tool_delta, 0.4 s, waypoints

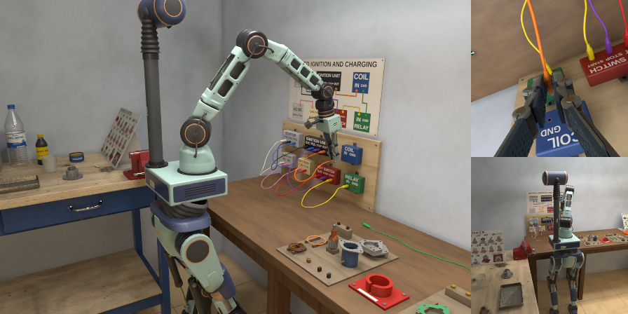R 409 375 1464, 25 96 10, -37 1 93, 11. Base. Camera 599, 0 25 97, 100 0 0

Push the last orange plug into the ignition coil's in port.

R492514488495500483495 B500500500
